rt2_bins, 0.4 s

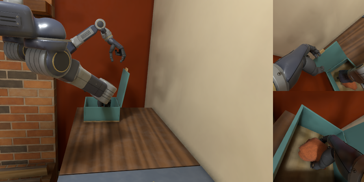R 546 225 808, 0 0 -100, 74 68 0, 80, tips 15 -1 124, 23 94 126, 6 94 125, -10 40 66, -22 39 59. L 619 185 1162, 0 0 -100, -82 57 0, 40, tips 15 -19 124, 23 -74 125, 6 -74 125, -10 -40 67, -21 -39 60. Base. Camera -106 -829 1270, 65 72 -24, 75 -65 8

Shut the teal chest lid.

0 127 128 162 128 128 128 42 128 128 128 128 128 128 128 128 128 128 128 128 128 128 128 128 128 128 128 128 128 149 128 128 128 128 128 128 128 128 128 128 128 128 128 128 128 128 128 128
